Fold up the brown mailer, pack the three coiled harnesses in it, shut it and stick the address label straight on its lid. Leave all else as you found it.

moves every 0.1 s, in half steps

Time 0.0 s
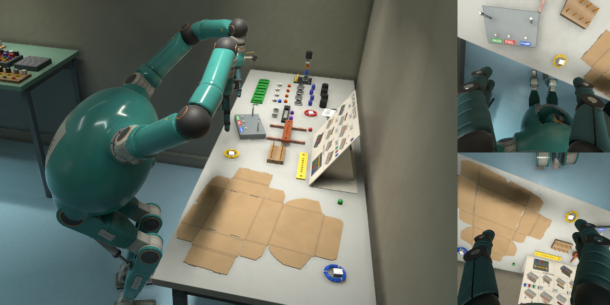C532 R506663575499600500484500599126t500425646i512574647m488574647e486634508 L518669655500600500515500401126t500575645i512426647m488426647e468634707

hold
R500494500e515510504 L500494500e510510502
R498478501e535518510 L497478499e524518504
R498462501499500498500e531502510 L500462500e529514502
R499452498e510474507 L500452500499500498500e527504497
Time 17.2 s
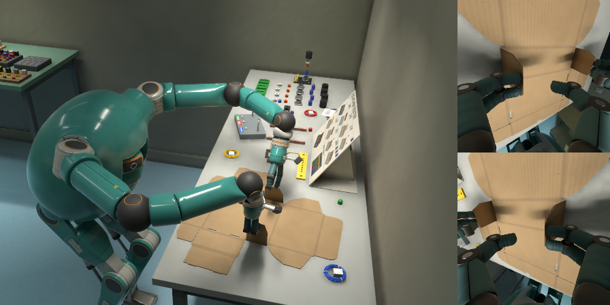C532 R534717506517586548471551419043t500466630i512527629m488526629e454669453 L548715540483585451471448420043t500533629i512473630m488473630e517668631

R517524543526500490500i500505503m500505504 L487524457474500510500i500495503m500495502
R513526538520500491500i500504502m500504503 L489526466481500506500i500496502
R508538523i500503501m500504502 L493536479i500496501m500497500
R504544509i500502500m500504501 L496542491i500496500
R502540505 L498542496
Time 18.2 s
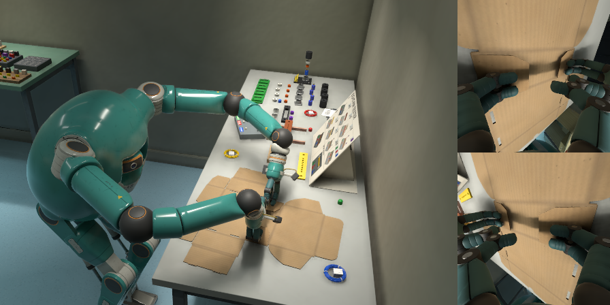C532 R537727513521580557474561425047t500466630i512531630m488530630e455679454 L545725533480580443473439425047t500533629i512469631m488469630e517678630

R498492495499500503500m500506501 L502492504503500501500i500496501m500498501
R495468489494500505500i500502500e501468497 L503470512506500499500e501468502
R486438480488500503500i500501500e499446494 L504438524512500497500i500497500
R475422474483500506500 L498422538519500494500
R454432466477500508500m500498500 L485430555524500491500i500501499
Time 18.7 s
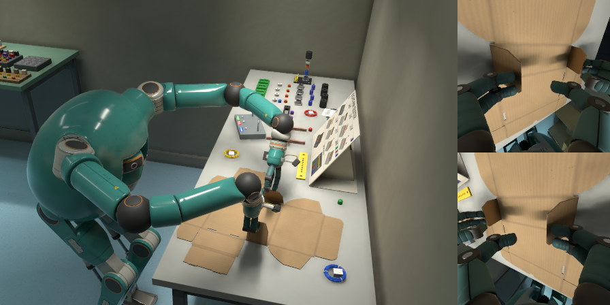C532 R533715508517586548471550419050t500466630i512532631m488535631e454670453 L545713540483587453471450419050t500533629i512465631m488468631e517668632

R434448466476500509500m500497500 L472446568524500491500i500502499
R417478476477500508500 L451476571523500492500
R406504492480500509500m500498499 L433504566519500494500i500502500
R403520498482500508500 L425520563517500494500
R402524501485500507500 L425524563518500496500
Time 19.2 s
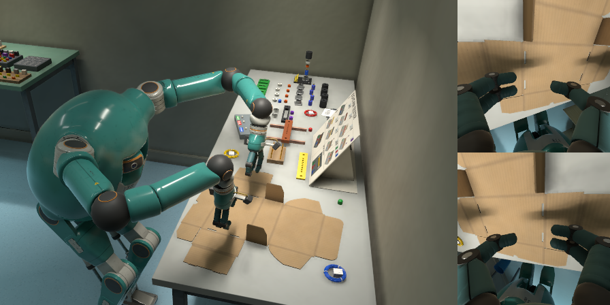C532 R512712504511594531468533411049t500467630i512532631m488532631e442661444 L532710557490594468468467411048t500533629i512468630m488468631e513659646

R402526501485500507500 L424526561518500496500
R402526503485500507500e458484480 L424524561515502495500e491498524
R402526503484498507500 L424524561515502495500e477482541
R406528501485498507500 L426526560514500496500
R426540501490500507500 L442538546512500497500
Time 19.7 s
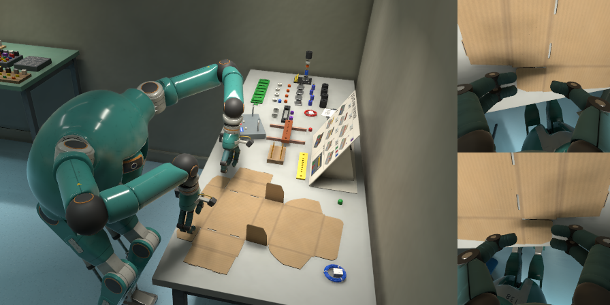C532 R483720503506599516467517407049t500467630i512532631m488532630e430658438 L510718575495599484467483407048t500533629i512468630m488468631e508656659

R452548500494500505500 L461548531508500499500
R478550499495500504500 L481550515504500500500
R494540501 L495540504
R500522500 L500524500
R500508500
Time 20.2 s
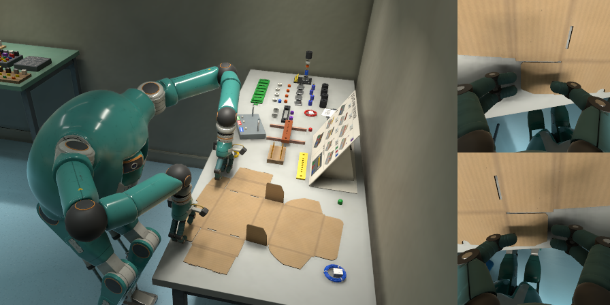C532 R478729503504599513467514407049t500467630i512532631m488532630e429662437 L506728578496599486467486407048t500533629i512468630m488468631e507660661

hold
hold
R503506501 L502506499
R503514501e502498499 L502514499
R501520502 L499520498
R502520504 L498522496
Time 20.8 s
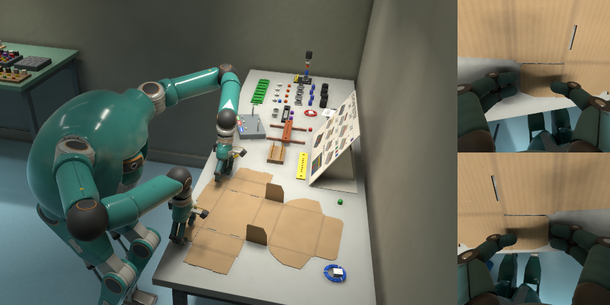C532 R478732503504599513467514407049t500467630i512532631m488532630e430662438 L506730578495599487467486407048t500533629i512468630m488468631e508661660

R504516509 L499514492
R506506513 L496506486
R505506515i500500501m500500501 L495504485500502500500
R504506514 L496502486m500501500
R503500512502500499500m500498502 L498498490
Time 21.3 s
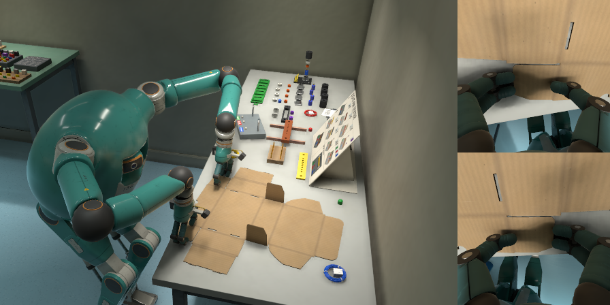C532 R479733506504599512467513407052t500466630i512535630m488535630e433663439 L505732576496599488466487407051t500533629i512465631m488465631e509662657

R503496507i500496501 L499492492498500501500i500504500m500504500
R503488507m500495501 L499484492i500505500m500506500
R501480508i500494500m500493500 L497478493i500506499
R502472510504500498500i500492499 L496470491i500507499m500508499
R504464514507500497500m500491499 L494466487494500501500i500508498e497480499
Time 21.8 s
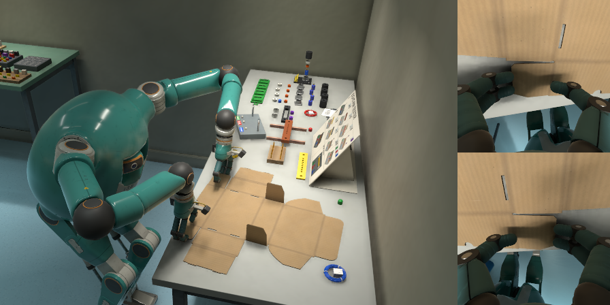C532 R479729507504599513466513407053t500467630i512537632m488537632e433662439 L505728575495599487466487407052t500533629i512464632m488463632e509661657

R509458520513500494500i500490498m500491498 L493460479486500504500i500509498m500509498
R511456528521500493500m500490498 L490456474479500507500i500510498m500510498
R512460536526498490500i500489497m500489497 L486460465474502510500i500511498m500511498
R515468544528498489500i500488497m500488497 L484468455472502511500i500511498m500511498
R519482551531498490500m500489498 L482484451470500511500m500509499
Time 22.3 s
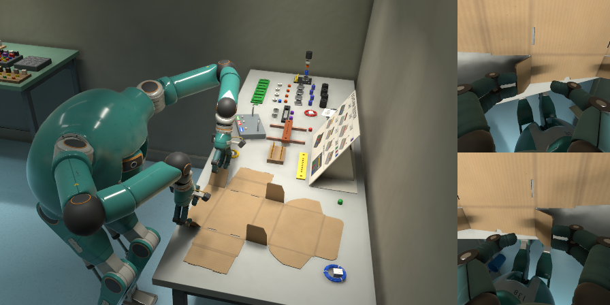C532 R482717513511595529468531410046t500467630i512530629m488530628e429658438 L503716568490595471467469411045t500533629i512471628m488471628e507657660

R520494553531500490500i500494500m500494501 L481496449471500513500m500504501
R520504553533500490500i500500502m500500503 L481504449468500512500i500499502m500499503
R518512549534500489500i500504504m500504504 L482512451466500513500i500495503m500496504
R515520544530500489500i500507503m500506504 L484520455470500511500i500493503m500494504
R513526538522500490500i500507502m500506503 L485526463477500508500i500494502m500494502e505526496
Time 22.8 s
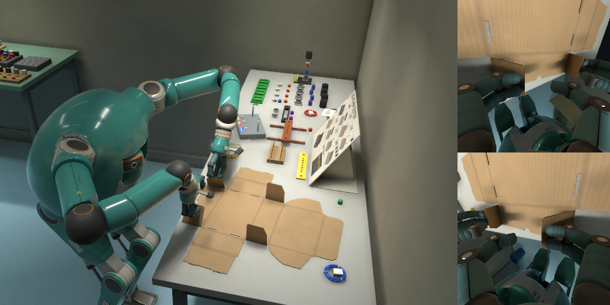C532 R487718527519582554472557423042t500466630i512526630m488526630e429665437 L498716555480582447472443422043t500533629i512473630m488474630e508664661

R510538526513500494500i500506501m500506502e510528502 L489538476i500495501m500494502e507522490
R506546513m500506501e510520502 L494544487496500500500m500495501e505522491
R504538505i500502500m500505501 L499538494m500496501
R501534502m500505500 L499534498m500496500
R500520500 L499520498
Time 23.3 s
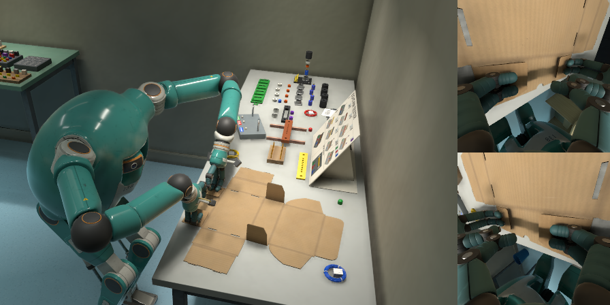C532 R488726531521579558474562426047t500466630i512531630m488530631e431671437 L497725551480579442473439426047t500533629i512469630m488469631e509669659

hold
Rm500507502 Lm500495501
R500512500i500503501m500507502 L500508500i500498501
R498492495499500503500m500508502 L502490504501500502500
R496468486494500505500i500504501 L505466511506500499500m500494501
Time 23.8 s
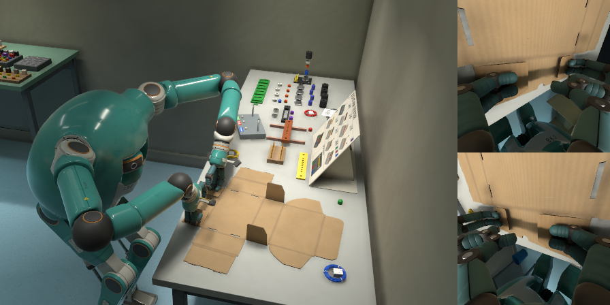C532 R488727531521580556473560425047t500466630i512530630m488530630e432670438 L497725551480580444473440425047t500533629i512469630m488469630e509668659

R497436475487500506500i500502501m500506501 L516436521513500494500m500496501
R501422458481500506500i500499500m500502500 L528420533521500493500m500498501
R508432435477500508500i500499500m500497499 L547430545524500491500m500502500
R512452415474500510500m500495499 L565452556527500492500m500503499
R516486405476500509500e483472497 L575486563525500493500m500503499e490478511
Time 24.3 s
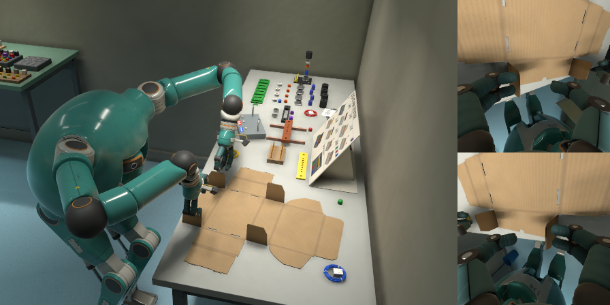C532 R489710516514591540469542415050t500467630i512532631m488534631e429659438 L507709562486591460469458415049t500533629i512468631m488466631e507658660

R518512400477500508500 L576514566523500492500m500502499e490488516
R517526398479500507500 L577528568521500493500
R517530398479500507500 L577530568519500494500
R517530398479500507500 L579530567519500494500
R517532402481500506500 L575532565521500493500
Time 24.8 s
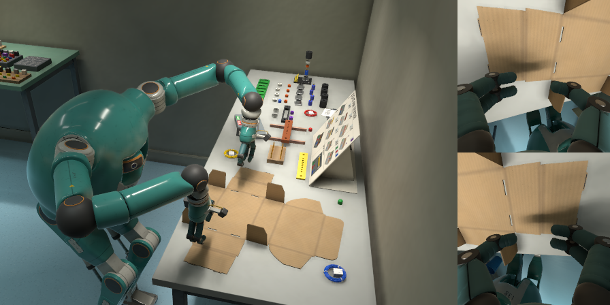C532 R493715490508597524467525409049t500467630i512532631m488532631e425658436 L526714579491597476467475409048t500533629i512468631m488467630e505657663

R513542422485500505500 L562542553516500493500
R509552443488500503500 L541552536511500495500
R505552472492500501500 L522552519
R503542492 L507542506
R500524500 L500522500
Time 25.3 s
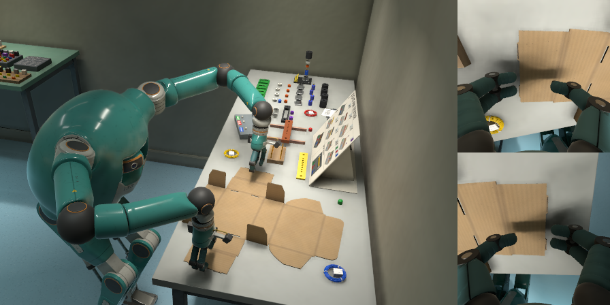C532 R496729475504599513467514407049t500467630i512532631m488532631e425663436 L538727589495599487466486407048t500533629i512468631m488467630e506662663

R500508500
L500500500
Le502494499
hold
hold
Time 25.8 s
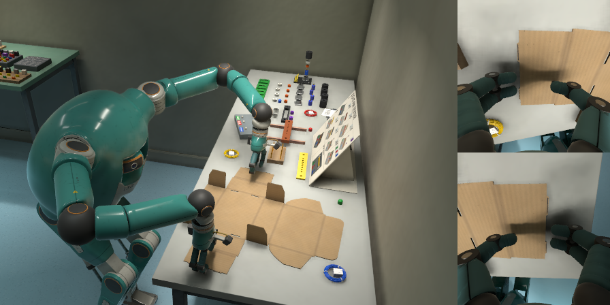C532 R496730475505599513467514407049t500467630i512532631m488532631e425663436 L538728589495599487466486407048t500533629i512468631m488467630e506661663

R501506502e500494500 L500508500
R502514504500502500500 L502514499
R500520504 L503520501502502499500
R501522506 L504522498
R503516512 L501516493
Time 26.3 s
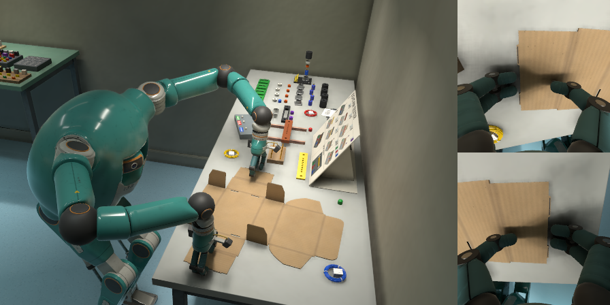C532 R496733475505599513466514407049t500467630i512532631m488532631e426664436 L539731589495599487466486407048t500533629i512468631m488467630e507663662

R507508515 L497506488
R505506515 L493502485
R504504514 L494502487
R502498510 L496496491i500502500
R501490508 L497488493m500503500
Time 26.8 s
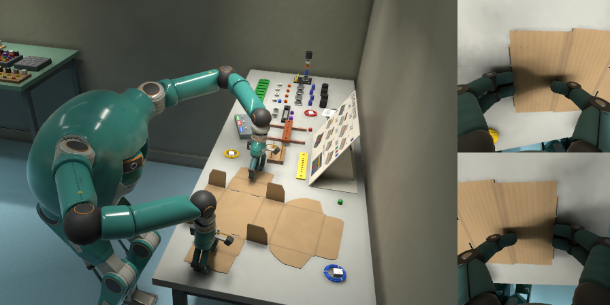C532 R497733478505599512466513407051t500467630i512535631m488535631e428664437 L538732587496599488466487407051t500533629i512465631m488465631e508663661

R503480507i500496500 L499478492i500505499m500504500
R503470507m500495500 L499470492m500505499
R503466512i500494499 L496466491i500506499m500506499
R505468515i500494498m500493499 L494468487498500501500i500507498m500507499
R506470519i500493498 L494470481i500508498m500508499
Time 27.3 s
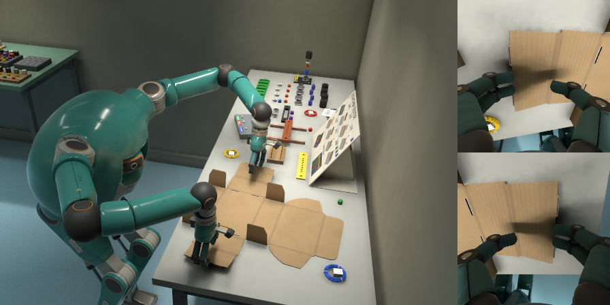C532 R497726479504599512466513407052t500467630i512536632m488536632e428662437 L538725586496599488466487407052t500533629i512464631m488464631e507661661

R507472521i500492498m500492499 L493474479
R507478521i500492498m500492498 L493478479i500508498m500508498
R506486519i500492498m500491498 L494486483i500509498m500509498
R503502507i500492498m500491498 L497502493
R498518496i500492498m500491498 L502518505
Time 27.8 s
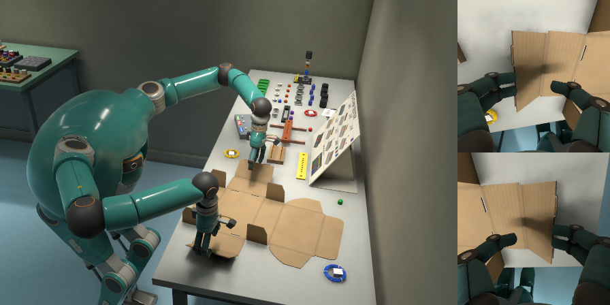C532 R498721482505599512466513407050t500467630i512533631m488534631e430660438 L537720583496599488466487407048t500533629i512468630m488468630e508659659

R496522486 L506524513
R494518483 L506520519e491498513
R493512479 L508510523m500505500
R491506476 L508504523i500503500
R493500484i500502501m500502501 L506502517i500498501m500498501
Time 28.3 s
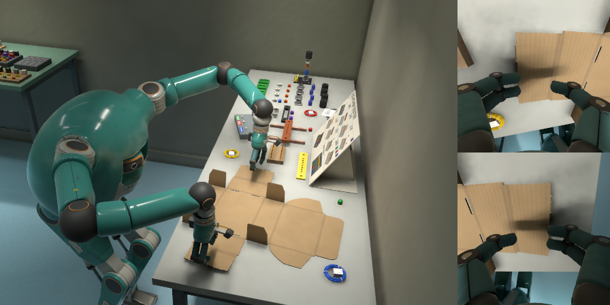C532 R496725476505599513466514407043t500466630i512526629m488526629e426661436 L539724589495599487466486407043t500533629i512474629m488474630e506660663

Ri500505502m500505502 Li500495501m500495501
R500500500m500506502 Li500495501
Ri500504501m500504501
R501496502t500499502i500505504m500505504 L500502500498500501500m500498500
R501476508499500498500t500496509i500513515m500513515 L501512502489500505500i500499500
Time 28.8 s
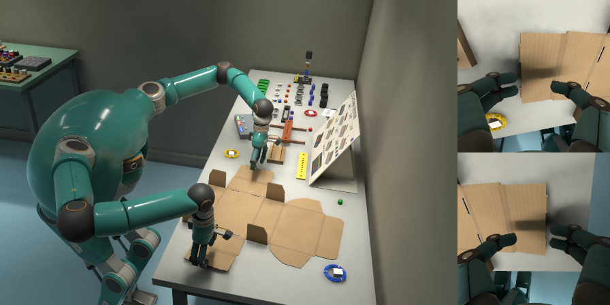C532 R496725475505599513466514407049t500466630i512532632m488532632e425661436 L539724590495599487466486407047t500533629i512469631m488469631e506660663

R504450518496500495500t500481516i500519515m500519515e502472505 L502524505479500507500
R507424530492500493500t500474513i500520510m500520510 L504530509476500509500
R513414543489502490500t500474507i500523504m500523504 L504528509476502509500
R522430563488502488500t500476502i500524501m500524501 L504518505485500505500
R533454582486502489500t500484500 L501506502494500501500
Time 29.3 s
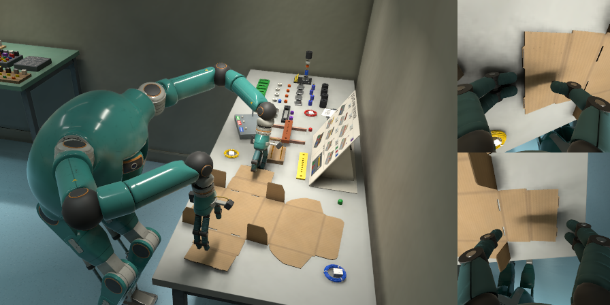C532 R499707485513599505466509406113t500434647i512565647m488565647e430654439 L540730591488594469467466412048t500533629i512468631m488468631e502664669

R536478594484502490500m500509499
R538492599484502490500t500496499 L500500500
R541498600486502489500e584488565
R541500600486502489500t500499499e583484576
R541502600486502489500e580488584
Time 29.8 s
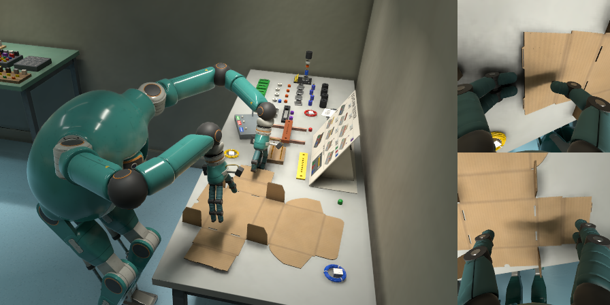C532 R510704511523597491465499406126t500425646i512574647m488574647e453650456 L540730591488594468467466412048t500533629i512468631m488468631e502663669

R539510595486502489500e572496586
R529534574487502491500e557510573
R519558551492502493500e542524553
R512572525e524530524
R504576509499500498500e513536509
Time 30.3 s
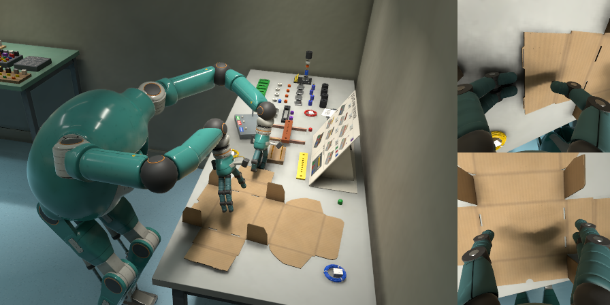C532 R517715528529594481463493407126t500425645i512574647m488574647e467653472 L540730591488594468467466412048t500533629i512468631m488468631e502663669

R500570500 L500502500
R500552500
R499540498
R500528500
R500518500
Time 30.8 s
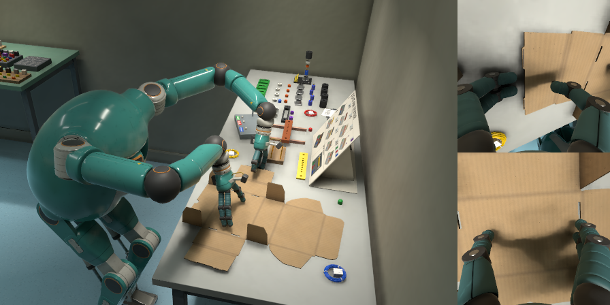C532 R517728528529594481463492407126t500425645i512574647m488574647e468661472 L540730591488594468467466412048t500533629i512468631m488468631e502663669

R500512500
R499510498
Rt500502501
hold
Rt500504502
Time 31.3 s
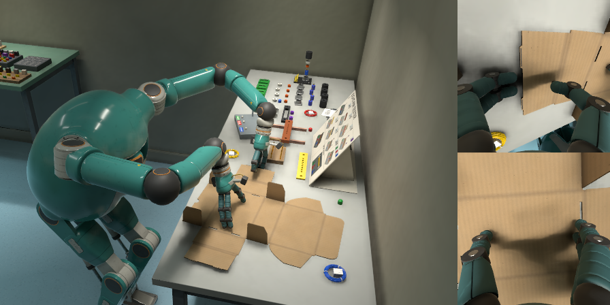C532 R517729528530594482463494407126t500422644i512574647m488574647e468662472 L540730591488594468467466412048t500533629i512468631m488468631e502663669

hold
R499512498
R499518498t500505502
R499522498
R499526498t500507503
R498526496
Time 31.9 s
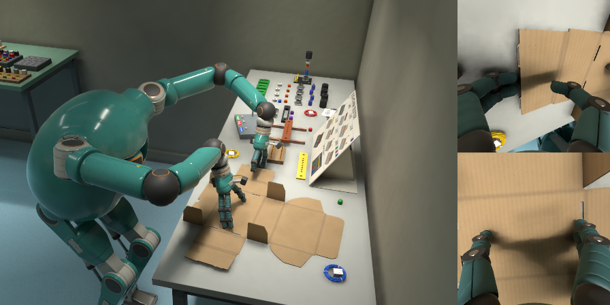C532 R517730529532593484463496407126t500422644i512574647m488575646e468663471 L539730591489594468467466412048t500533629i512468631m488468631e502663669

Rt500508504
hold
Rt500508504m500498501
Rt500509503 L501500497
R498530495 L499500487
R498534495t500509503 L494500476
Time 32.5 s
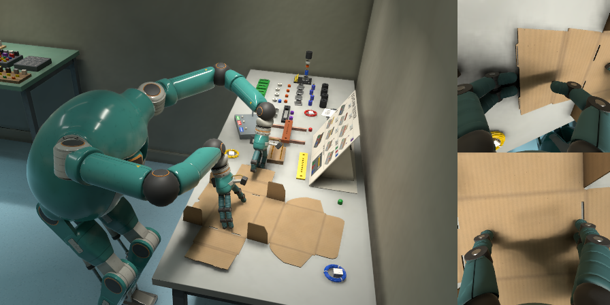C532 R518730529532593484463497407126t500423645i512574647m488576646e468663471 L539730590488594468467466412048t500533629i512468631m488468631e503664669

Rm500497502 L491502467
R498536495t500510503m500496502 L486500456
L483488444496500502500
Rm500494502 L483472444493500503500
L484452455
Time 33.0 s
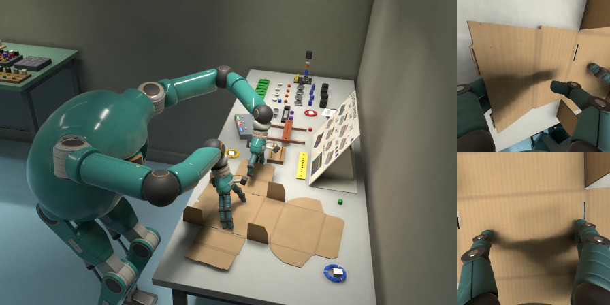C532 R518730529532593484463497407126t500424645i512574647m488577646e468663471 L535727579488593466467464413049t500533629i512467631m488467631e506664664

Rt500510504m500493503 L484438465m500501500
Rm500492503 L476434467i500502500e505472487
L468442464m500502500e502472486
Rt500511504m500491503 L463450457496500502500i500502500e505476482
L459462453495500502500
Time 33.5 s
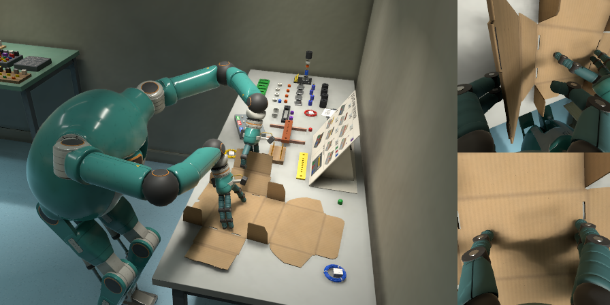C532 R518730529532593484463497407126t500424645i512574647m488577645e468663471 L527711569487592464467462413049t500533629i512467631m488467631e508658659

R498538495t500511505m500490504 L457470449493500503500i500502500
Rt500512505m500489504 L453478449493500503500
L442488465495500504500m500502499
Rm500488504 L432494487498500505500m500501499
Rt500512504m500488505 L425500510501500506500i500501499
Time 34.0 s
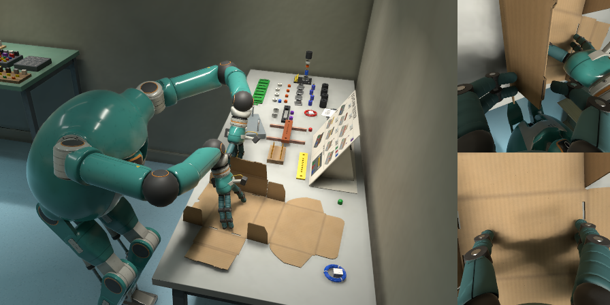C532 R518730529532593484463497407126t500424645i512574647m488577645e468663471 L513705559485591460468458415048t500533629i512468631m488469630e509656656

Rm500487505 L420504523503500507500m500499500
Rt500513504 L416512527507500510500e487488519
Rm500486505 L415524525509500511500
Rm500485505 L424540521511500510500i500499500
L439554517509500509500
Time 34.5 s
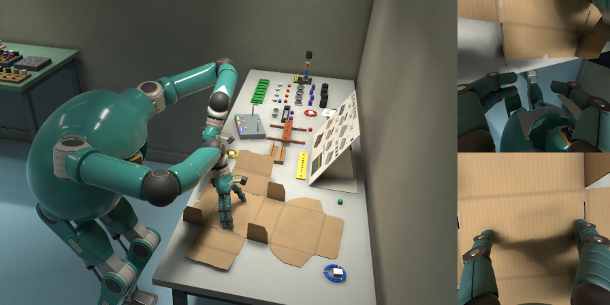C532 R518730529532593484463497407126t500424645i512574647m488577646e468663471 L488710566478592466472461412048t500533629i512469630m488468630e507655660

Rm500484506 L466564507
Rt500514505 L490568498498502501500
Rm500483506 L502560495495500498500
Rm500483505 L503544497e502516499
Rm500482505 L504526498497500499500
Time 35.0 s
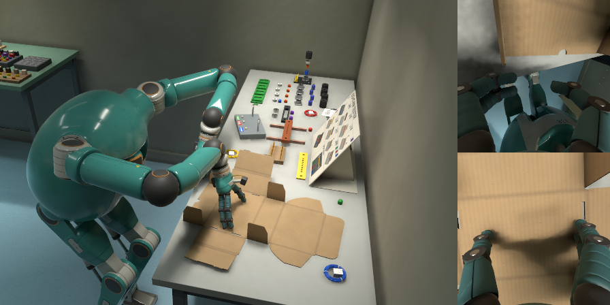C532 R518730529532593484463497407126t500424645i512574647m488577646e468663471 L483724566477591466472460413048t500533629i512468630m488468630e508662660

R498538495t500515505
Rm500482505
Rt500516505m500481506
hold
Rm500480506
Rt500517505 L506502499
Rm500479506
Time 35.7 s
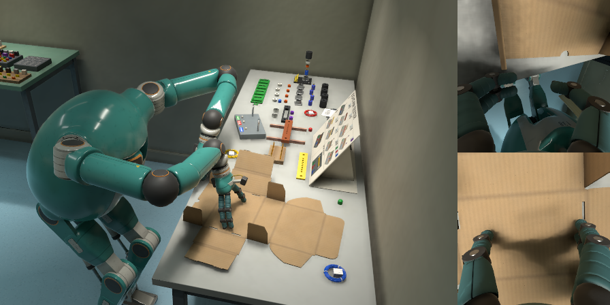C532 R518730529532593484463497407126t500423645i512574647m488576645e468663471 L483726566477591465472459413048t500533629i512468630m488468630e508662660

L506502499
Rt500518506m500478507
hold
Rm500477507
L505502498
Rt500519506m500476507 L514502496
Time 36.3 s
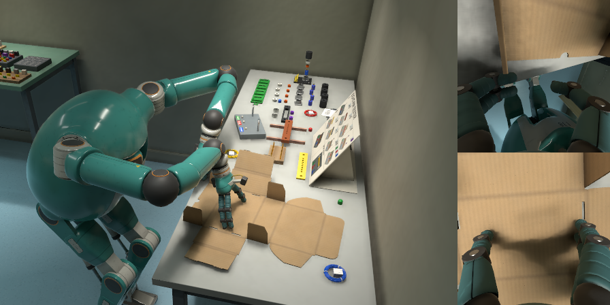C532 R518730529532593484463497407126t500423645i512574647m488576646e468663471 L484726566477591465472459413048t500533629i512468630m488468630e508662660

L519500494
Rm500475507 L523494492
Rt500520506 L523486492497500499500
L519478494495500498500
Rm500474507 L521472493491500495500
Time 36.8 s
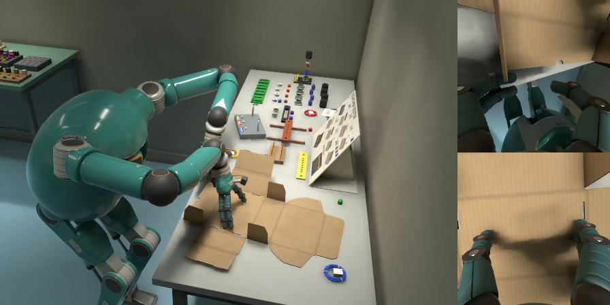C532 R518730529532593484463497407126t500423645i512574647m488576646e468663471 L488722564478590463472457414048t500533629i512468630m488468630e508662660

L527464492489500494500i500500501
L535460491489500494500
Rt500521507m500473507 L542462485489500494500
L547468483489500496500
L552476483488500499500i500501499
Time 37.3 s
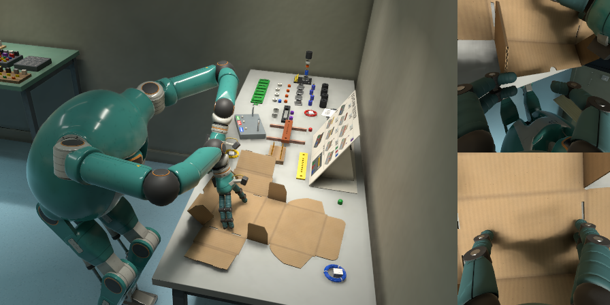C532 R518730529532593483461497408126t500423645i512574647m488575646e468663472 L496713561482587454471451418048t500533629i512468631m488468630e506659663

L553484482489500500500i500501500
Rm500472507 L555492481490502502500e504504494
Rt500522506 L553498482490502502500i500499501
L545504484492502501500i500497501
Rm500472506 L533508490
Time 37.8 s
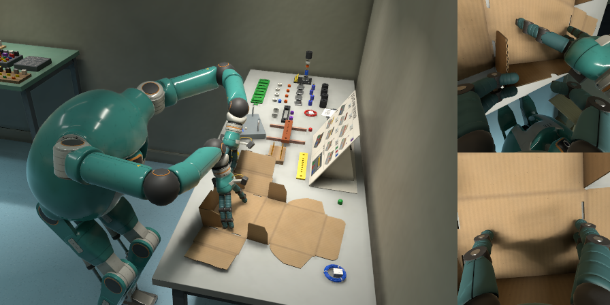C532 R518730529532593483461497408126t500424645i512574647m488575646e468663472 L509710557481583447471444423046t500533629i512471630m488468630e507660662

L517508494498500501500i500496502
R491538495 L516500497i500495502
Rm500472507 L528486498496500502500m500499501
L548472496i500495502m500500501
L570468490
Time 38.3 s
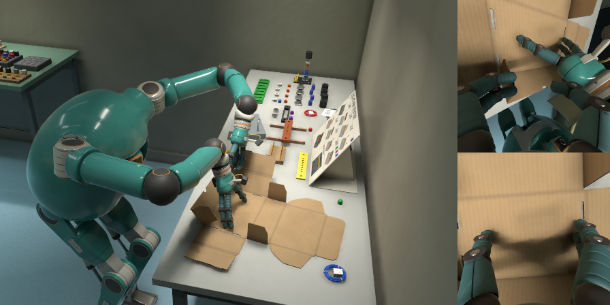C532 R518730529532593483462496408126t500423645i512574647m488574646e468663472 L517705556480582446471443423049t500533629i512467631m488468631e507661661

L583474480503500497500i500499500
L588492471507500492500i500501499
L589506464508500490500i500502499e528500432
L589510459508498490500e526498427
R493538494m500472507 L589510459510498489500e521496425
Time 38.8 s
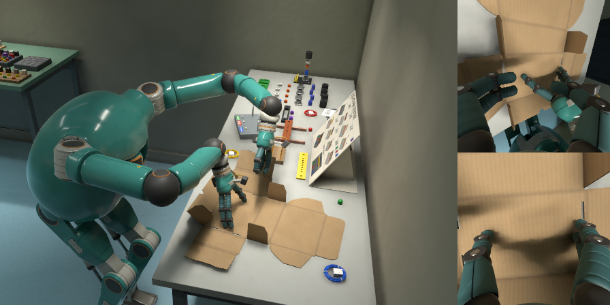C532 R518730529532593483462496408126t500424645i512574647m488574647e468663472 L540704548487586451468450420048t500533629i512467631m488468631e514661645

Rt500522507 L589508459510498489500
L588512462510498489500
Rm500473506 L590516461510498489500
R493540494 L584512462508498490500
L569508469507498490500
